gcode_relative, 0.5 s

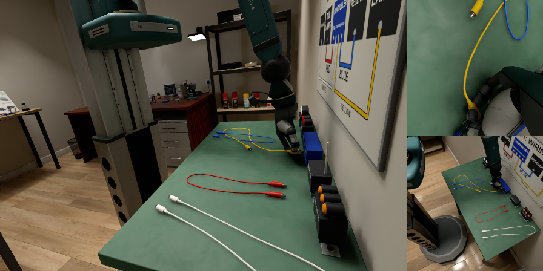R 597 47 30, 53 -47 -71, -29 68 -67, 1, tips 18 35 106, 20 57 108, 7 45 62. Base. Camera 716 -506 298, -58 75 -33, 81 57 -12

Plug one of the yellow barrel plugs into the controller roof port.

G91 G1 X8.9 Y2.4 Z1.6 A0.0 B0.0 C0.0 S0.2
M100 (thumb) 0.4 5.6 -3.5
M100 (index) 1.0 -4.0 -3.5
